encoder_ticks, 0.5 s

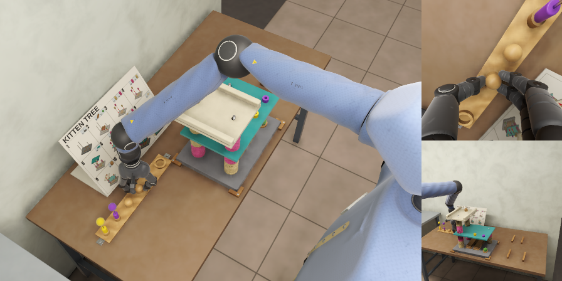R joints 85 2 -127 67 -54 9 120, 844 62 31, 0 1 -100, 77 63 1, 21, tips 0 -22 176, 15 22 178, -15 21 177. Torso joints 794. Base. Camera 112 474 1501, 37 -42 -83, -76 -65 -1
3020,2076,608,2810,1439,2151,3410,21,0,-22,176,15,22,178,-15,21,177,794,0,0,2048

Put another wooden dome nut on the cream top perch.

3109,2112,611,2931,1426,2164,3378,6,0,-14,173,15,14,175,-15,15,175,793,0,0,2048
